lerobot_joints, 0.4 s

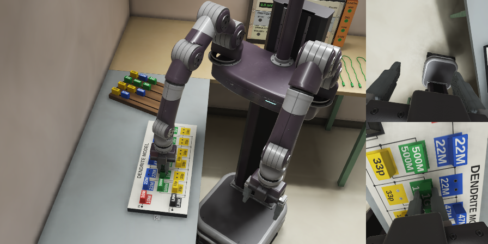R joints 0 47 60 54 0 20 -31, 436 -189 50, -1 0 -100, 51 -86 -1, 18. L joints 7 46 4 94 0 36 -7, 501 243 252, 0 0 -100, 0 -100 0, 94. Torso joints 825. Base. Camera 1270 464 1270, -61 -42 -67, -60 80 4
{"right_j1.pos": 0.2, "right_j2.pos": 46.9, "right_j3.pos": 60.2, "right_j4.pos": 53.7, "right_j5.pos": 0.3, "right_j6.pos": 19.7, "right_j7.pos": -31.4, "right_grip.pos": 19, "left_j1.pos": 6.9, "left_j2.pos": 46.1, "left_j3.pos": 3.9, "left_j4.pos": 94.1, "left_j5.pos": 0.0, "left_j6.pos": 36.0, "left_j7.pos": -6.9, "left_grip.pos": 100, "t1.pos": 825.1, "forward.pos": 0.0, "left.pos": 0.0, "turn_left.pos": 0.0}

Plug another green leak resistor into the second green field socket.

{"right_j1.pos": 0.3, "right_j2.pos": 47.7, "right_j3.pos": 60.0, "right_j4.pos": 53.3, "right_j5.pos": 0.3, "right_j6.pos": 19.4, "right_j7.pos": -31.4, "right_grip.pos": 0, "left_j1.pos": 6.8, "left_j2.pos": 46.2, "left_j3.pos": 3.8, "left_j4.pos": 93.9, "left_j5.pos": 0.0, "left_j6.pos": 36.2, "left_j7.pos": -6.8, "left_grip.pos": 100, "t1.pos": 823.9, "forward.pos": 0.1, "left.pos": 0.0, "turn_left.pos": 0.0}
